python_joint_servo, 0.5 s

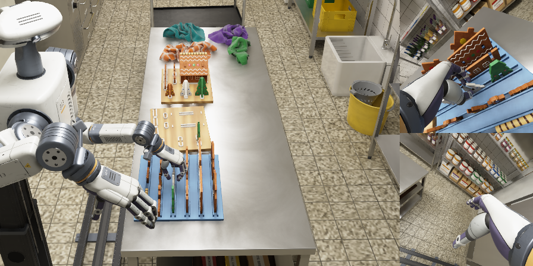R joints 52 117 -26 108 113 -74 5, 365 -507 1430, 0 0 -100, 100 0 0, 96, tips 15 -12 123, 21 106 124, 4 106 125, -13 107 122, -28 104 102. L joints -9 14 -14 117 -1 -70 21, 437 185 933, -1 0 -100, -100 -1 1, 21, tips 15 -29 124, 24 -65 125, 6 -65 125, -10 -40 66, -21 -39 59. Torso joints 898. Base. Camera 511 -1254 2189, 1 81 -59, 100 -1 1
right.servo_j([0.908, 2.047, -0.459, 1.890, 1.971, -1.288, 0.089])
right.gripper.move(0.096)
right.move_thumb(0.015, -0.012, 0.123)
right.move_index(0.021, 0.106, 0.124)
right.move_middle(0.004, 0.106, 0.125)
right.move_ring(-0.013, 0.107, 0.122)
right.move_little(-0.028, 0.104, 0.102)
left.servo_j([-0.161, 0.243, -0.253, 2.046, -0.022, -1.219, 0.365])
left.gripper.move(0.021)
left.move_thumb(0.015, -0.029, 0.124)
left.move_index(0.024, -0.065, 0.125)
left.move_middle(0.006, -0.065, 0.125)
left.move_ring(-0.010, -0.040, 0.066)
left.move_little(-0.021, -0.039, 0.059)
torso.move(0.898)
base.move(0.000, 0.000, 0.000)

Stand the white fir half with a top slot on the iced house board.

left.gripper.move(0.010)
left.move_thumb(0.015, -0.034, 0.125)
left.move_index(0.024, -0.058, 0.125)
left.move_middle(0.006, -0.056, 0.125)
left.move_little(-0.021, -0.039, 0.060)
